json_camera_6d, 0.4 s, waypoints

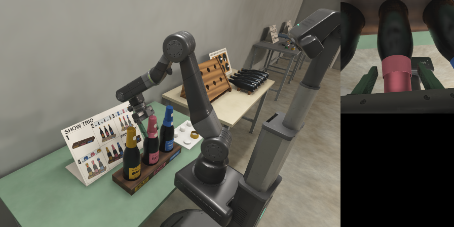R -96 90 1091, 41 90 16, 57 -39 72, 76. Base. Camera 1609, 9 -85 -52
{"arm": {"position": [-0.096, 0.090, 1.091], "rotation": [-0.712, 0.204, 0.672, 0.572, -0.386, 0.723], "gripper": 0.076}, "base": [0.000, 0.000, 0.000]}

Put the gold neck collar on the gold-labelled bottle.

{"arm": {"position": [-0.074, 0.023, 1.039], "rotation": [-0.733, 0.189, 0.654, 0.552, -0.396, 0.733], "gripper": 0.076}, "base": [0.000, 0.000, 0.000]}
